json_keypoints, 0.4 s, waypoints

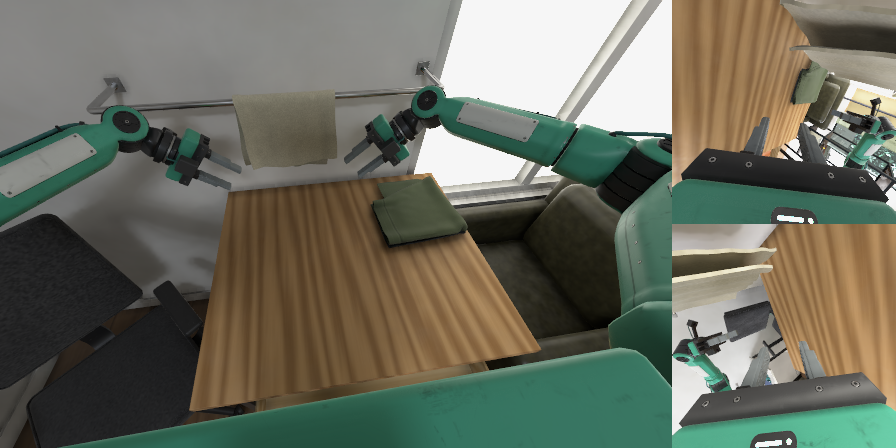R 662 -141 1082, 2 76 -65, -14 -65 -75, 44. L 663 165 1082, 5 -74 -67, 14 -66 74, 43. Base. Head -9 49. Camera 134 -11 1480, 65 -10 -75, -15 -99 0
{"right": {"points": [660.1, -231.5, 1160.7, 666.5, -120.1, 1106.2, 657.6, -161.5, 1058.1]}, "left": {"points": [657.0, 254.0, 1161.6, 667.1, 144.1, 1104.9, 658.2, 185.3, 1058.4]}, "base": [0.0, 0.0, 0.000], "head": [-0.149, 0.851]}

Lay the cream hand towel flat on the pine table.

{"right": {"points": [680.1, -244.8, 1105.4, 692.7, -125.9, 1071.8, 658.2, -152.7, 1025.0]}, "left": {"points": [677.0, 267.7, 1106.0, 693.3, 150.0, 1070.4, 659.7, 176.0, 1024.3]}, "base": [0.2, 0.0, 0.000], "head": [-0.147, 0.849]}
